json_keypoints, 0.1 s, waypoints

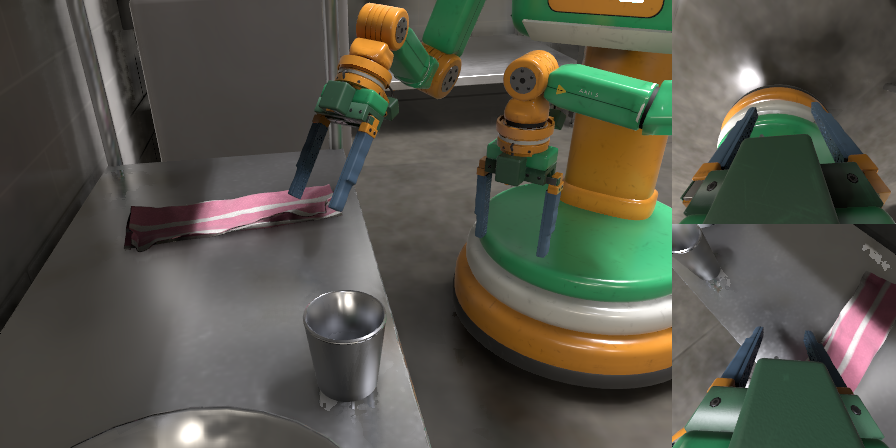R 433 -212 370, 63 1 -77, -5 -100 -5, 60. L 224 -40 266, 0 0 -100, 0 -100 0, 80. Camera 901 220 682, -66 -57 -49, -63 77 -4
{"right": {"points": [357.0, -213.3, 463.0, 434.9, -172.1, 372.3, 431.0, -251.9, 368.0]}, "left": {"points": [224.5, -40.1, 385.8, 224.2, -89.8, 265.7, 224.3, 10.2, 266.0]}}

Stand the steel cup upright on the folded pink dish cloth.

{"right": {"points": [360.8, -195.5, 461.2, 441.4, -150.3, 374.9, 441.5, -230.1, 370.2]}, "left": {"points": [224.1, -39.7, 385.9, 223.9, -89.6, 265.8, 224.0, 10.4, 265.9]}}
